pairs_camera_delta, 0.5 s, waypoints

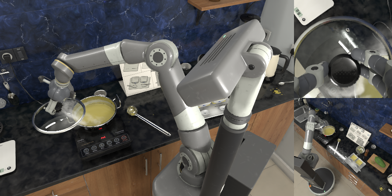R -431 41 1129, -39 61 69, 30 -63 72, 45, tips 0 -34 175, 30 22 178, 0 35 178, -30 100 174. Base. Camera 1086, -1 -75 -66

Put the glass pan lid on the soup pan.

position x=+129 y=-58 z=+136 rotation rx=-0.1 ry=+0.4 rz=-0.4 grip=-14 thumb thumb_x=+0 thumb_y=+19 thumb_z=-6 index index_x=+0 index_y=-14 index_z=-5 middle middle_x=+0 middle_y=-17 middle_z=-5 ring ring_x=+0 ring_y=+0 ring_z=+0 | base forward=+0 left=+0 turn_left=+0.0
